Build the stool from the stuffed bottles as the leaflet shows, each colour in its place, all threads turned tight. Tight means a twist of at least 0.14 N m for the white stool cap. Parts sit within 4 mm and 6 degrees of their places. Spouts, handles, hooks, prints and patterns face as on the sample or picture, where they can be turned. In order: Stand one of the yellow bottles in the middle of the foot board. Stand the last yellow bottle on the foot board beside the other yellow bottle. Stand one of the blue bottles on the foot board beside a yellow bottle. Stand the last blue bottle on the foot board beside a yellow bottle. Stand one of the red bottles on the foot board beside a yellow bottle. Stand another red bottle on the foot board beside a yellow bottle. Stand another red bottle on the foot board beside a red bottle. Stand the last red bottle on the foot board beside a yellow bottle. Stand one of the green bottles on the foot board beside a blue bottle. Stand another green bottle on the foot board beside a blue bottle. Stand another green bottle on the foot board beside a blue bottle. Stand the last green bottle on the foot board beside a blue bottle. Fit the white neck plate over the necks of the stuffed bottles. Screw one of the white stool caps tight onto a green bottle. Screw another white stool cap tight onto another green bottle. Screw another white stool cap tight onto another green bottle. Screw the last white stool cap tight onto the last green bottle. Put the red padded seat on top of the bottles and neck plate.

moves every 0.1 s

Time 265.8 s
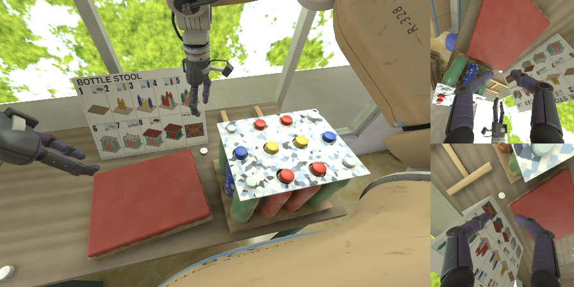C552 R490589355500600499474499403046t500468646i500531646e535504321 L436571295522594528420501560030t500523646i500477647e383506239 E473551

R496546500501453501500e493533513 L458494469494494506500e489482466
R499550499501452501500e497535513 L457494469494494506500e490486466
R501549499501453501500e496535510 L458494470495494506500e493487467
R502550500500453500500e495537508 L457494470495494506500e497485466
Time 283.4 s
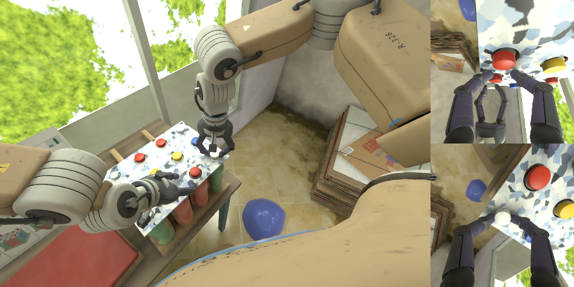C551 R500612330499600500402499521023t500481646i500521645e549521333 L477613307530576558411499546030t500523646i500477646e411527268 E473551

R501501498499553500500e497499499 Li500500501
R501501498500554500500t500511496i500484495
R500500498500553500500t500499500i500499500 Lt500502501
R500500499500543500500t500498500i500502500e500505501
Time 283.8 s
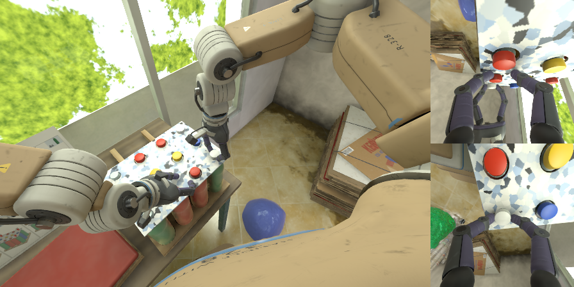C551 R500613330499600500446500584026t500479646i500522646e549522333 L477613307530576558411500546030t500523646i500477646e410527268 E473551

R500499499500521500500t500496500i500504500 Li500500501
R500497498t500493500i500506500
Rt500492500i500507500
R500498499500496500500t500495500i500503500
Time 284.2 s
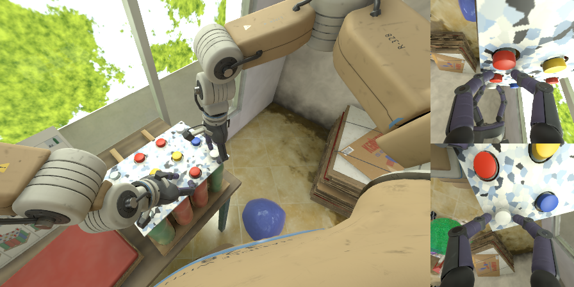C552 R500612330499600500454500589041t500471646i500528646e549521333 L477613307530576558411500546030t500524646i500477646e410527268 E473551

R500498499500488500500t500499500
R500498499500475500500
R500499499500460500500
R500499499500451500500e496491497
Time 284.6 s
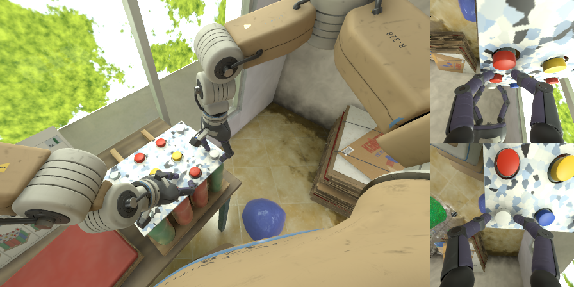C552 R500612330499600500419500559041t500471646i500528646e549520333 L477613307530576558411500546030t500524646i500477646e410527268 E473551

R500499499500449500500
R500499499500449500500
R500499499501449500500
R500499499501449500500
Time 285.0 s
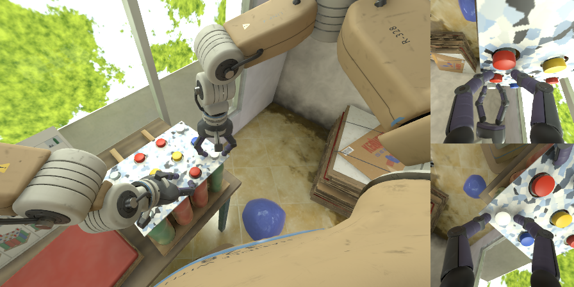C552 R500612330499600500401499485041t500471646i500528646e548517331 L477613307530576558411500546030t500524646i500477646e410527268 E473551

R500498499500448500500e497492497
R500498498500449500500
R500499498500448500500
R500499499500449500500e495492496
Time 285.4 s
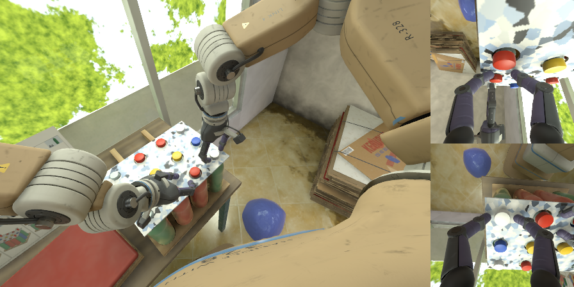C551 R500612329499600499441499420041t500471646i500528646e547514330 L477613307530576558411500546030t500524646i500477646e410527268 E473551

R500499499501449500500
R500499499501448500500
R500499499500448500500
R500498499500448500500e498499499
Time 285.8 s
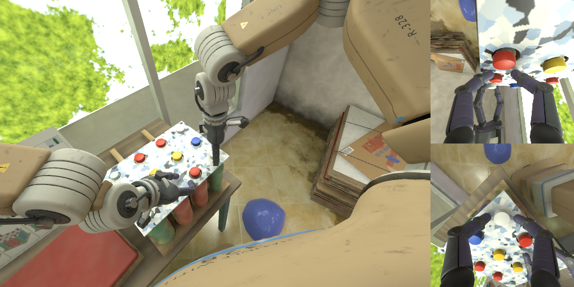C551 R500612330500600500505500400041t500471646i500528646e546511329 L477613307530576558411500546030t500524646i500477646e410527268 E473551

R500499499500448500500
R500499499500450500500e500502501 Li500499501
R500499499501448500500
R500499499501449500500
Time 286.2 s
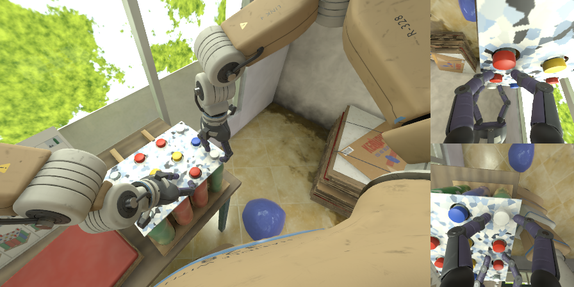C552 R500612330500600500580500441041t500471646i500528646e545511329 L477613307530576558411500546030t500524646i500477646e410527268 E473551

R500499499500449500500e501502501
R500499499500448500500
R501499499500448500500e500501500
R500498499500448500500e500502501
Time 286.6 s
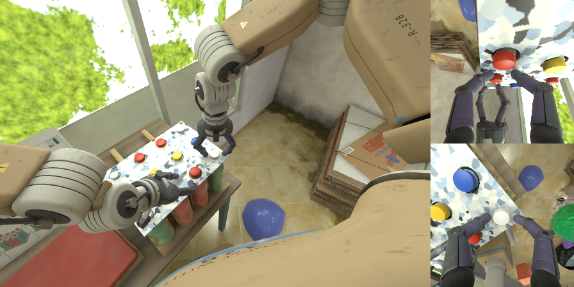C552 R500612330500600500599500515041t500471646i500528646e545510329 L477613307530576558411500546030t500524646i500477646e410527268 E473551

R500499499500449500500
R500499499501449500500e501501501
R500499499501448500500
R500499499500449500500
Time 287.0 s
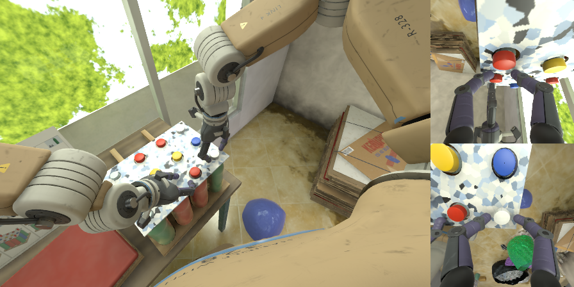C552 R500612330500600500560500580041t500471646i500528646e545511329 L477613307530576558411500546030t500524646i500477646e410527268 E473551

R500499499500448500500
R500499498500448500500
R500498499500449500500
R500498499500460500500
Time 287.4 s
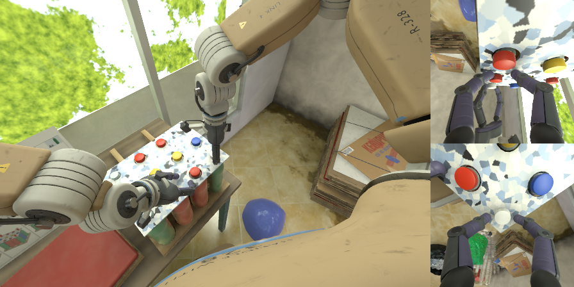C551 R500612330500600500488500599041t500471646i500528646e544508327 L477613307530576558411500546030t500524646i500477646e410527268 E473551

R500499499500482500500
R500499499500495500500
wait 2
Rt500504500i500496500
hold
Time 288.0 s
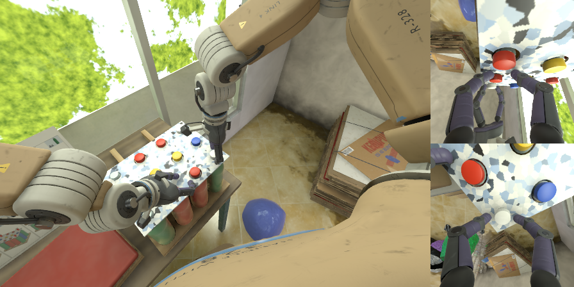C551 R500612330500600500478500598039t500472646i500528646e544507327 L477613307530576558411500546030t500524646i500477646e410527268 E473551

R501499499t500504500
Rt500504500i500496500
Rt500504500 Li500498502
Rt500504500i500497500
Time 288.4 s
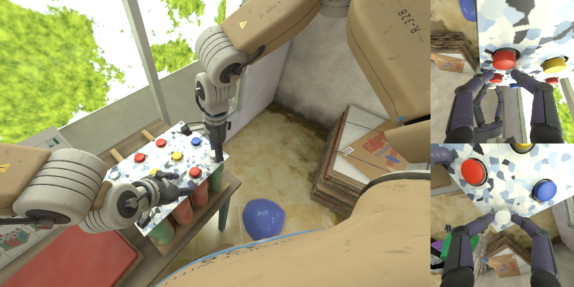C551 R501612330500600500478500598028t500478646i500523646e544507327 L477613307530576558411500546030t500524646i500477647e410527268 E473551

Rt500504500i500496500
Rt500510497i500486496
Rt500520491i500470487
Rt500528485i500460477
Rt500527486i500461478 Li500497501
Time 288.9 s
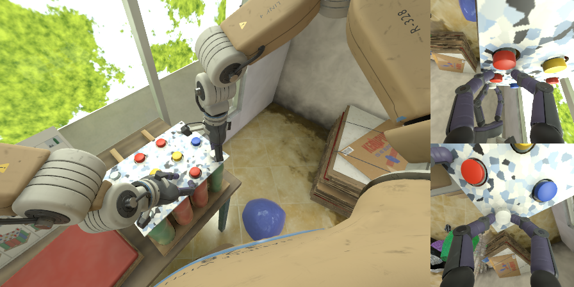C552 R501612330500600500478500598023t500481645i500521646e544507327 L478613307530576558411500546029t500524646i500478647e410527268 E473551

Rt500528486i500459477
Lt500501501
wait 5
R500499499500512500500
R500500499500533500500
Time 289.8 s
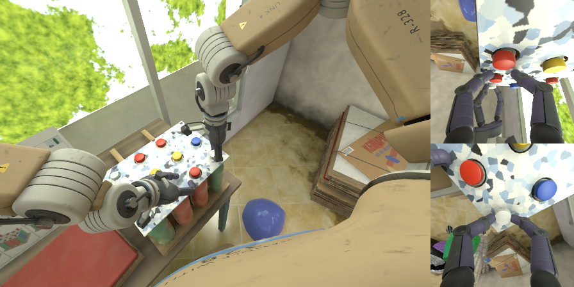C551 R501612330500600500486500599023t500481645i500521646e544508327 L477613307530576558411500546030t500523646i500477647e410527268 E473551

R500500499500547500500
R500500499500551500500
R500500500500552500500e501507503
R500500500500552500500
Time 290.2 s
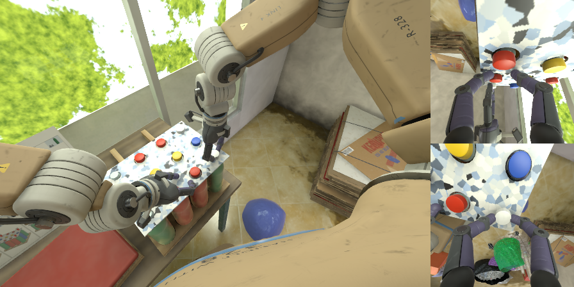C551 R500612329500600500557501582023t500481645i500520646e546511329 L477613307530576558411500546030t500523646i500477647e410527268 E473551

R500500500500552500500
R501500500500552500500
R501500500500553499500
R501500500500552499500
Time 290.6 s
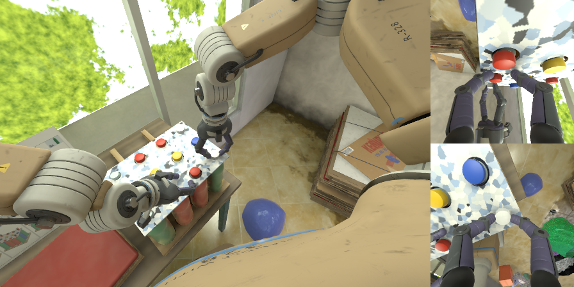C551 R500613330499600500598501518023t500481645i500520646e547515331 L478613308530576558411500546030t500523646i500477647e410527268 E473551

R501500500500552500500 Lt500502500
R502500500500552500500e502506502
R502500500500552499500
R502500500500553499500
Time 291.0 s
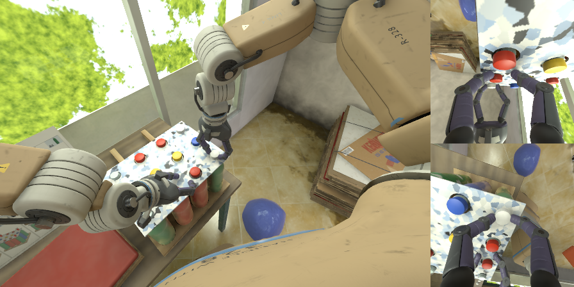C551 R500612330499600500582500443023t500481645i500520646e548518332 L478613307530576558411500546030t500524646i500477646e410527268 E473551

R502500499500553499500 Lt500502501
R502500499500552500500
R502500499500551500500e500505501
R502500499500552499500e497498499
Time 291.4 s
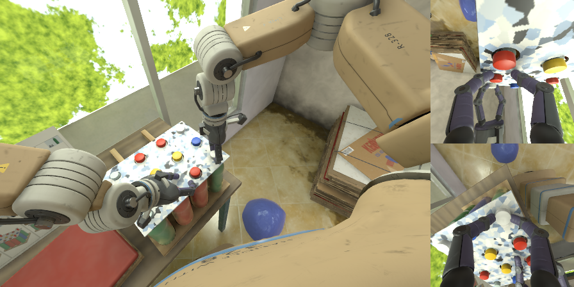C552 R500613330499600500516500401023t500481645i500520646e549521333 L478613307530576558411500546030t500524646i500477646e410527268 E473551

R502500499500551499500
R502500498500552500500e501503501
R502500498499552500500e501498500
R502500498499552500500
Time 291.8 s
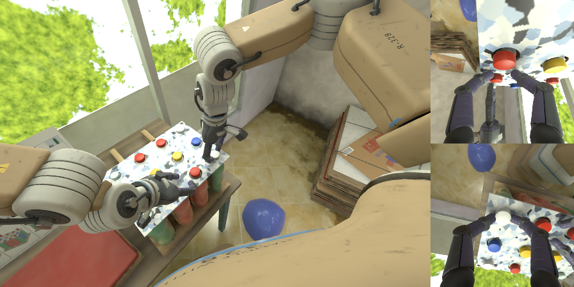C552 R500613330500600500441500419023t500481645i500521646e549520332 L478613307530576558411500546030t500524646i500477646e410527268 E473551

R501500498500552500500e501503501
R501500498500551500500e498498499
R501500498499552500500
R500500498499551500500e500504501 L499507498t500502502
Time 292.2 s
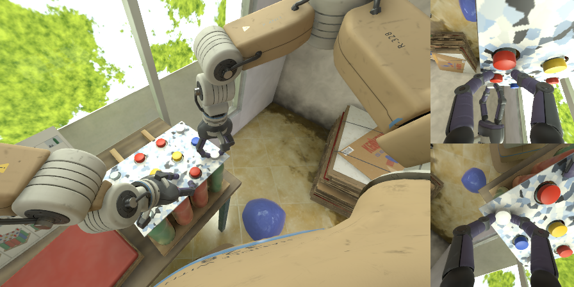C552 R501613330500600500401500485023t500481645i500521646e549521333 L478613307530576558411500546030t500524646i500477646e410527268 E473551

R500500498500540500500
R500499498500521500500
hold
hold
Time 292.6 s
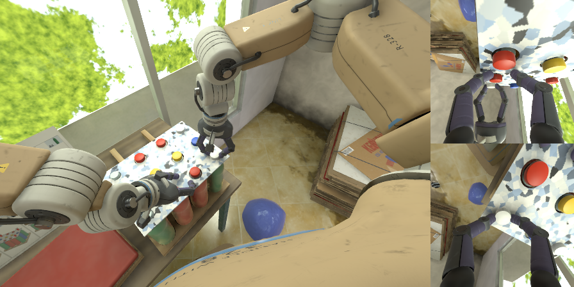C551 R501613330500600500402500522023t500481645i500521646e549522333 L477613307530576558411500546030t500523646i500476647e410527268 E473551

R500500498500514500500e499495499 L500508498t500503501
R500500498500526500500
R500500499500519500500
hold
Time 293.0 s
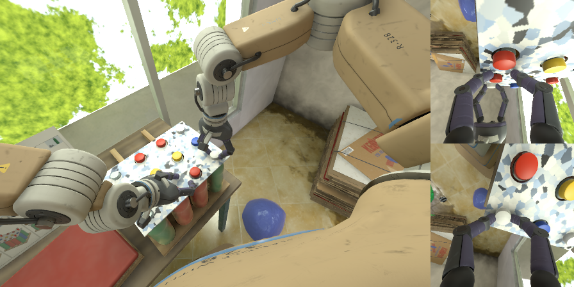C551 R501613330500600500410500544023t500481645i500521646e549521333 L477613307530576558411500546030t500523646i500477647e410527268 E473551

Lt500503501
hold
Lt500504501 E502500
E517503
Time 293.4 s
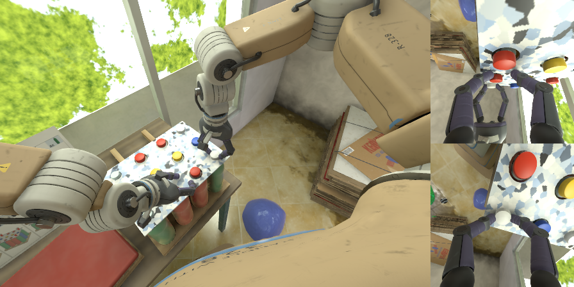C552 R501613330500600500411500545023t500481645i500521646e550521332 L478613308530576558412500547030t500523646i500477646e410527269 E473551

Li500498501 E544508
Li500498501 E577513
E607518
E629522
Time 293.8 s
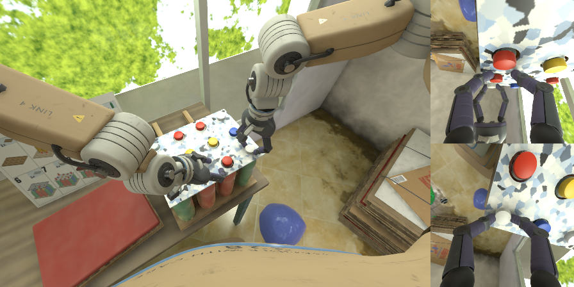C555 R534612324500600500431500572023t500481645i500521646e581520311 L505612311548576545432500574030t500523646i500477646e428526297 E493555

R499500499 E638524
L498508498 E632523
E612519
E582514
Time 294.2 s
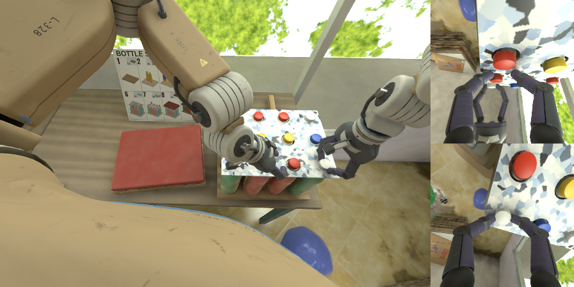C560 R578610294500600500479500598023t500481645i500520646e611518258 L546610298564576513481500598030t500524646i500477646e474524326 E524560

hold
hold
hold
Li500498502
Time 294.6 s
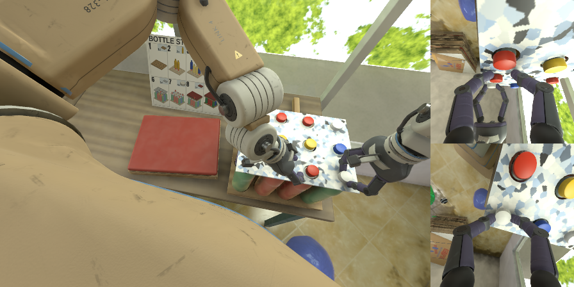C561 R585610285500600500491500600023t500481645i500520646e613518245 L554610292565576505492500600030t500524646i500477646e485524328 E531561

hold
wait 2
R499500500501500500500t500518492i500472487 L498502500t500512501i500489501
R499499499501499500500t500504499i500493498 L496495501500500502500t500513501i500487501
Rt500499500i500501500 L490487507t500513501i500486501e490484504
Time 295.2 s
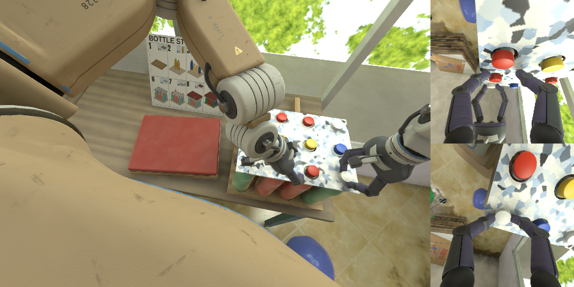C561 R585610284499600500490500599025t500480645i500522646e613518244 L552608293564577505492500600050t500535647i500468647e484523328 E531561

R498497499500499500500 L481481516499499502500t500502500i500495500
R498492499 L471485525498499503500t500496499i500502499
R498487500500499500500 L463491533498498504500
R496483500501494501500 L460494536498498504500
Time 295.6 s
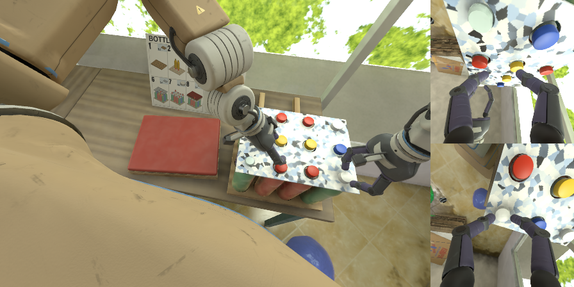C562 R584606284499600500487499599026t500480645i500522646e613516243 L539603305560580505490502599048t500533646i500468647e469516335 E531561

R493482500502487502500t500499500i500499500 L460496536498498504500t500498500i500502500e445495516
R490487502504476505500t500498501i500500501e501490494 L461496536499498505500t500499500
R487495503506466507500i500501501 L462495536499498505500
R486498503508463507500t500498501 L462496536499498504500
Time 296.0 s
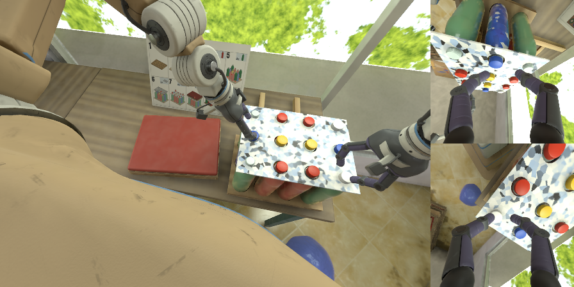C562 R580602286490599506449490586028t500478646i500523647e614512240 L522602322555583504487503599046t500532646i500469647e445513341 E531561

R486499503509463507500 L462496536498498504500
R485500503510462507500t500499500 L461496536498498505500e451508496
R485500502512462506500 L462496536499498505500
R486500502514462505500 L462496537499498504500
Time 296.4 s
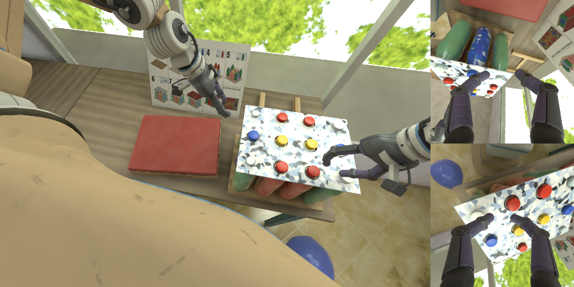C562 R573602288476596512413473542029t500477646i500523647e618514236 L506600338550587504484505599046t500532646i500469647e423516339 E531561

R486500502515463504500e506505493 L462496536499498504500e468509492
R485502502517463504500e506505494 L462497536499498505500
R486502502518464503500 L462498536499498505500
R487502501519465502500 L463498535499497505500
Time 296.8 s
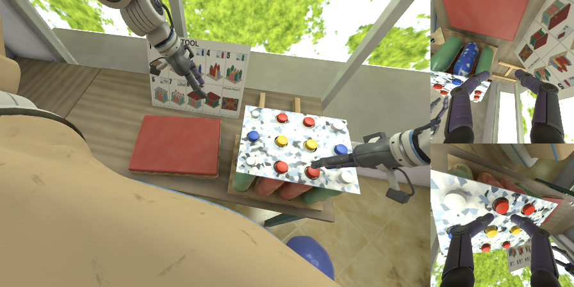C562 R566603290463591519408466481029t500477646i500523647e621517234 L488600355544590503481506598046t500532646i500469647e409519335 E531561

R486502501520465502500 L462499533499497505500e488506495
R485502501521466502500 L461502527499498505500e490508496
R486502501523467501500 L460505521499498505500e491506496
R486502500524468500500 L458508513500498505500
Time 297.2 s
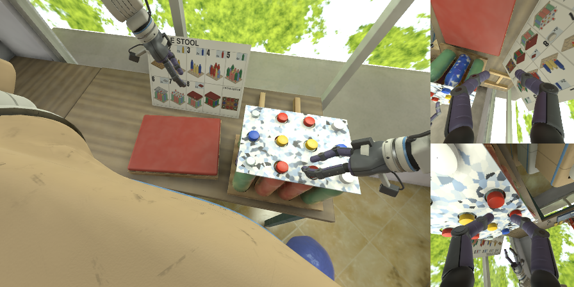C562 R559604291450583525432480430029t500477646i500523647e623521231 L471601367538592502477507597046t500532646i500469647e403521332 E531561

R487502500523471500500 L457511505500497505500
R490501499518479500500 L456514497500497505500
R494501499512486500500 L455516490499498505500
R497500499506493500500 L455518485499498504500
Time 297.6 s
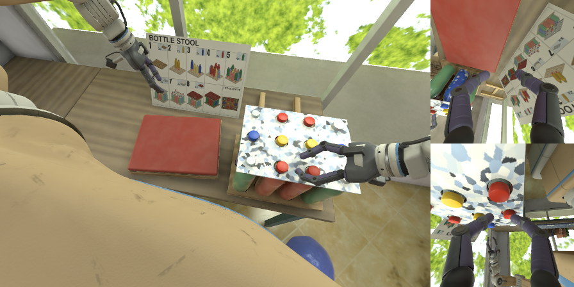C562 R555605291443577528455499411029t500477646i500523647e625526230 L451609366532595502473507596046t500532646i500469647e394526326 E531561

L454520483499498505500
L455519482499498505500
L455519483499497505500
L454520483499497505500
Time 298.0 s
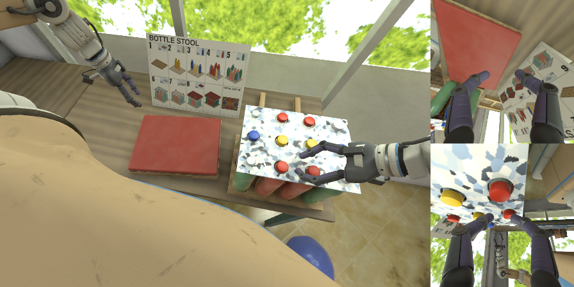C562 R555605292442577528456500410029t500477646i500523647e625526230 L430618359526597502469506595046t500532646i500469647e384534316 E531561

L454520482499498505500
L454520482499498505500
L455519483500498504500e488504481
L455519483500498504500e490501483
